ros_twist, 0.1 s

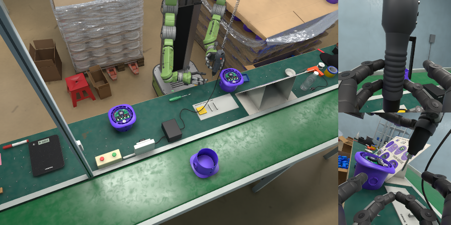R 538 -118 124, 43 90 1, 80 -39 45, 86, tips 18 -51 147, 18 51 147, -18 7 146, -18 -6 145. L 559 -78 263, 93 -34 15, -35 -93 6, 60, tips 19 53 148, 18 -23 147, -18 -24 145, -18 20 146. Base. Camera 1423 -847 1400, -47 27 -84, 38 92 8

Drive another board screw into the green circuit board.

right_twist: {linear: {x: 0.016, y: -0.012, z: -0.026}, angular: {x: 0.53, y: 1.08, z: 0.00}}
right_gripper: {position: 0.087}
right_thumb: {thumb_x: 0.000, thumb_y: 0.000, thumb_z: 0.000}
right_index: {index_x: 0.000, index_y: 0.000, index_z: 0.000}
right_middle: {middle_x: 0.000, middle_y: 0.000, middle_z: 0.000}
right_ring: {ring_x: 0.000, ring_y: 0.000, ring_z: 0.000}
left_twist: {linear: {x: 0.010, y: 0.000, z: -0.031}, angular: {x: 0.00, y: 0.00, z: 0.00}}
left_gripper: {position: 0.045}
left_thumb: {thumb_x: 0.000, thumb_y: 0.000, thumb_z: 0.000}
left_index: {index_x: 0.000, index_y: 0.000, index_z: 0.000}
left_middle: {middle_x: 0.000, middle_y: 0.000, middle_z: 0.000}
left_ring: {ring_x: 0.000, ring_y: 0.000, ring_z: 0.000}
cmd_vel: {linear: {x: 0.000, y: 0.000}, angular: {z: 0.00}}
